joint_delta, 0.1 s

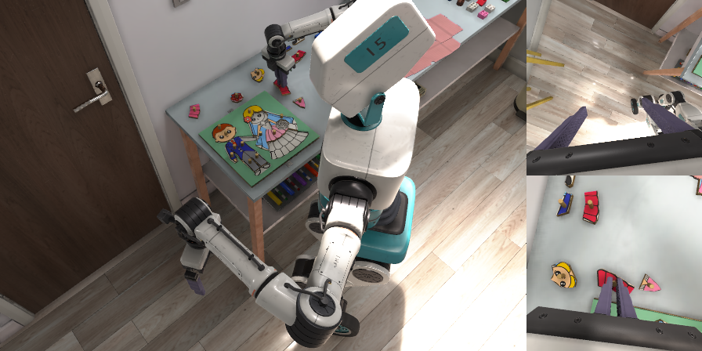R joints 83 76 -96 103 -100 86 -34, 391 -462 48, -8 -15 -98, -88 48 0, 10. L joints -3 112 16 113 116 -92 27, 349 404 267, 0 0 -100, 0 -100 0, 128. Torso joints 307. Base. Camera 84 754 1304, 17 -52 -84, -96 -28 -2

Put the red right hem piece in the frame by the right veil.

R527505498523515528539490 L500499499501499501500500 T501
